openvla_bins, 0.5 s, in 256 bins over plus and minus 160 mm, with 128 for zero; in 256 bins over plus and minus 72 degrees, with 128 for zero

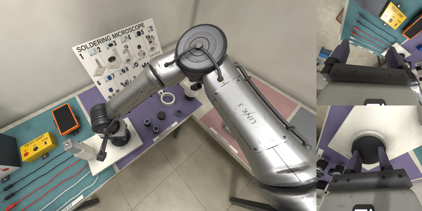R -173 131 535, 0 52 85, -100 5 -3, 44. L -542 157 281, 0 53 85, 52 -73 45, 94. Base. Camera 575, 0 -52 -85

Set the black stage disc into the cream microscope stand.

128 128 128 128 128 128 252 128 128 128 128 128 128 255 128 128 128
